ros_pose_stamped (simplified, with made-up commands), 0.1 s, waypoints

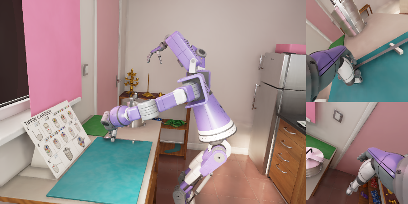R 464 -370 479, 0 0 -100, 100 0 0, 96, tips 15 -12 123, 21 106 124, 4 106 125, -13 107 122. L 511 267 9, 2 -9 -100, -29 95 -9, 10, tips 18 -29 107, 18 -65 108, 6 -43 74, -10 -40 66. Base. Camera -116 1500 623, 28 -93 -24, -95 -31 6
right_pose: {position: {x: 0.4640, y: -0.3700, z: 0.4795}, orientation: {x: 0.707, y: 0.707, z: 0.001, w: 0.001}}
right_gripper: {position: 0.0960}
right_thumb: {thumb_x: 0.0150, thumb_y: -0.0120, thumb_z: 0.1231}
right_index: {index_x: 0.0211, index_y: 0.1057, index_z: 0.1242}
right_middle: {middle_x: 0.0040, middle_y: 0.1063, middle_z: 0.1253}
right_ring: {ring_x: -0.0125, ring_y: 0.1067, ring_z: 0.1216}
left_pose: {position: {x: 0.5106, y: 0.2669, z: 0.0091}, orientation: {x: -0.147, y: 0.988, z: -0.045, w: 0.005}}
left_gripper: {position: 0.0102}
left_thumb: {thumb_x: 0.0177, thumb_y: -0.0287, thumb_z: 0.1069}
left_index: {index_x: 0.0178, index_y: -0.0646, index_z: 0.1078}
left_middle: {middle_x: 0.0060, middle_y: -0.0433, middle_z: 0.0744}
left_ring: {ring_x: -0.0098, ring_y: -0.0404, ring_z: 0.0660}
base: {forward: 0.0000, left: 0.0000, turn_left: 0.000}

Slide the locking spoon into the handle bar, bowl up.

right_pose: {position: {x: 0.4637, y: -0.3692, z: 0.4798}, orientation: {x: 0.707, y: 0.707, z: 0.000, w: 0.000}}
left_pose: {position: {x: 0.5109, y: 0.2669, z: 0.0087}, orientation: {x: -0.148, y: 0.988, z: -0.049, w: 0.007}}
left_gripper: {position: 0.0020}
left_thumb: {thumb_x: 0.0178, thumb_y: -0.0340, thumb_z: 0.1068}
left_index: {index_x: 0.0183, index_y: -0.0601, index_z: 0.1078}
left_middle: {middle_x: 0.0058, middle_y: -0.0435, middle_z: 0.0742}
left_ring: {ring_x: -0.0096, ring_y: -0.0404, ring_z: 0.0658}
base: {forward: 0.0001, left: 0.0000, turn_left: 0.000}
